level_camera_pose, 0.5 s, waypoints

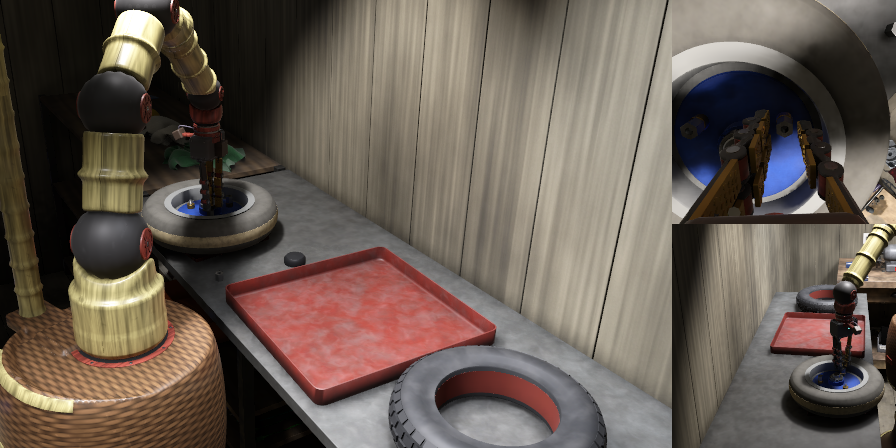R -297 724 1687, 0 100 0, -33 0 -95, 27. Base. Camera 849, 1 42 91, 100 -3 0
R426681672500600500467500405027 B500500500

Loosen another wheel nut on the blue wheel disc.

R426685672500600500467500405027
